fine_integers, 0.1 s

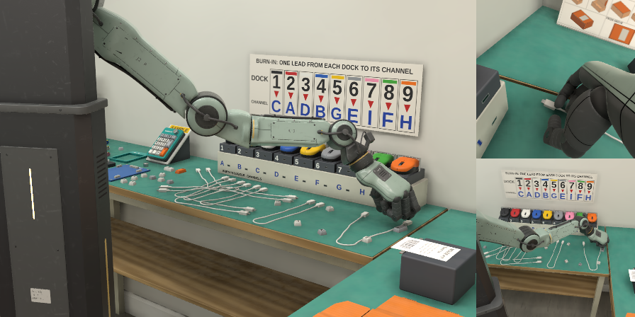R 266 -759 17, 29 -17 -94, -57 -82 -3, 6, tips 22 38 128, 24 74 131, 8 53 89, -14 49 79. Base. Camera -1298 -672 552, 95 20 -24, 21 -98 0
26614,-75931,1707,28879,-9028,5074,609,2225,3835,12828,2419,7433,13076,813,5275,8916,-1354,4852,7931,0,0,0

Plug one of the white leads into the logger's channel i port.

27143,-73379,2207,29031,-8440,5153,612,2234,3919,12832,2421,7393,13070,813,5286,8921,-1352,4851,7942,-11,0,-1
